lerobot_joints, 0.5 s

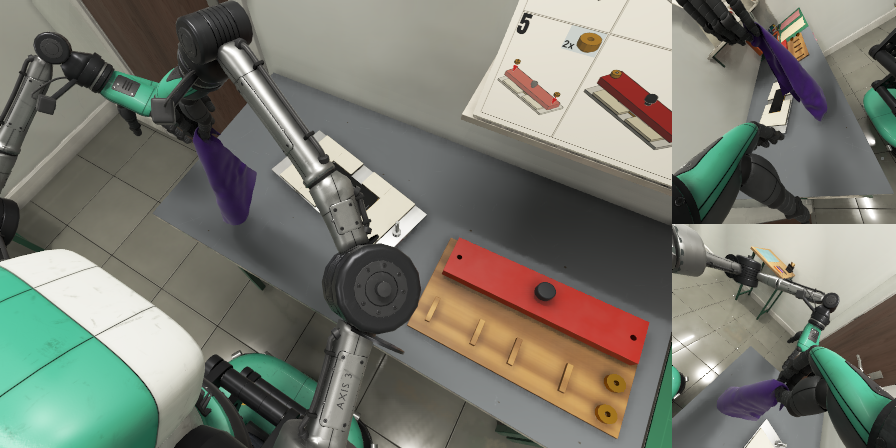R joints 116 -5 -63 62 106 -85 -25, 461 193 309, 1 0 -100, -14 99 0, 0, tips 16 43 123, 21 55 125, 4 52 125, -12 48 122, -28 51 109. L joints 55 75 -16 92 111 -95 -54, 480 394 173, 0 1 -100, -35 94 0, 96, tips 15 12 123, 21 -104 125, 4 -106 126, -13 -107 121, -28 -104 102. Torso joints 152. Base. Camera 250 -245 783, 33 31 -89, 52 -85 -10
{"right_j1.pos": 116.1, "right_j2.pos": -4.8, "right_j3.pos": -63.5, "right_j4.pos": 62.3, "right_j5.pos": 105.6, "right_j6.pos": -84.5, "right_j7.pos": -25.5, "right_grip.pos": 0, "right_thumb_x.pos": 15.6, "right_thumb_y.pos": 43.0, "right_thumb_z.pos": 122.8, "right_index_x.pos": 21.1, "right_index_y.pos": 55.2, "right_index_z.pos": 125.3, "right_middle_x.pos": 4.0, "right_middle_y.pos": 52.3, "right_middle_z.pos": 124.5, "right_ring_x.pos": -12.2, "right_ring_y.pos": 48.5, "right_ring_z.pos": 121.9, "right_little_x.pos": -27.6, "right_little_y.pos": 50.6, "right_little_z.pos": 109.5, "left_j1.pos": 54.5, "left_j2.pos": 75.3, "left_j3.pos": -16.1, "left_j4.pos": 92.1, "left_j5.pos": 110.8, "left_j6.pos": -95.0, "left_j7.pos": -54.3, "left_grip.pos": 100, "left_thumb_x.pos": 15.2, "left_thumb_y.pos": 12.4, "left_thumb_z.pos": 123.0, "left_index_x.pos": 21.4, "left_index_y.pos": -103.9, "left_index_z.pos": 124.8, "left_middle_x.pos": 4.1, "left_middle_y.pos": -106.4, "left_middle_z.pos": 125.5, "left_ring_x.pos": -12.9, "left_ring_y.pos": -107.3, "left_ring_z.pos": 121.2, "left_little_x.pos": -28.3, "left_little_y.pos": -104.3, "left_little_z.pos": 102.3, "t1.pos": 152.1, "forward.pos": 0.0, "left.pos": 0.0, "turn_left.pos": 0.0}

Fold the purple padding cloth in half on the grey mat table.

{"right_j1.pos": 116.1, "right_j2.pos": -4.8, "right_j3.pos": -63.5, "right_j4.pos": 62.3, "right_j5.pos": 105.6, "right_j6.pos": -84.5, "right_j7.pos": -25.5, "right_grip.pos": 0, "right_thumb_x.pos": 17.0, "right_thumb_y.pos": 56.2, "right_thumb_z.pos": 117.6, "right_index_x.pos": 20.2, "right_index_y.pos": 44.7, "right_index_z.pos": 121.2, "right_middle_x.pos": 4.3, "right_middle_y.pos": 48.3, "right_middle_z.pos": 122.6, "right_ring_x.pos": -12.2, "right_ring_y.pos": 49.3, "right_ring_z.pos": 121.9, "right_little_x.pos": -27.4, "right_little_y.pos": 51.3, "right_little_z.pos": 109.5, "left_j1.pos": 54.6, "left_j2.pos": 75.3, "left_j3.pos": -16.1, "left_j4.pos": 92.1, "left_j5.pos": 110.8, "left_j6.pos": -95.0, "left_j7.pos": -54.3, "left_grip.pos": 100, "left_thumb_x.pos": 15.1, "left_thumb_y.pos": 11.8, "left_thumb_z.pos": 122.9, "left_index_x.pos": 21.5, "left_index_y.pos": -105.7, "left_index_z.pos": 124.9, "left_middle_x.pos": 4.3, "left_middle_y.pos": -106.5, "left_middle_z.pos": 125.8, "left_ring_x.pos": -12.9, "left_ring_y.pos": -107.3, "left_ring_z.pos": 121.1, "left_little_x.pos": -28.3, "left_little_y.pos": -104.2, "left_little_z.pos": 102.4, "t1.pos": 152.1, "forward.pos": 0.0, "left.pos": 0.0, "turn_left.pos": 0.0}
